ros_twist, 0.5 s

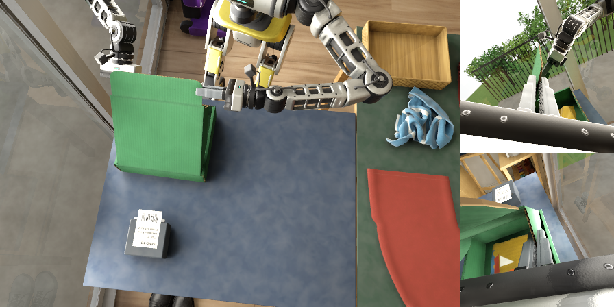R 516 -217 212, 81 18 -56, 16 -98 -9, 2. L 424 26 313, 26 -96 0, -74 -20 -64, 7. Base. Camera 819 286 1220, -27 -12 -96, -39 92 0

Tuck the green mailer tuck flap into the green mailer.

right_twist: {linear: {x: 0.000, y: 0.000, z: 0.000}, angular: {x: 0.00, y: 0.00, z: 0.00}}
right_gripper: {position: 0.000}
left_twist: {linear: {x: 0.000, y: 0.001, z: 0.000}, angular: {x: -0.01, y: -0.01, z: 0.00}}
left_gripper: {position: 0.000}
cmd_vel: {linear: {x: 0.000, y: 0.000}, angular: {z: 0.000}}
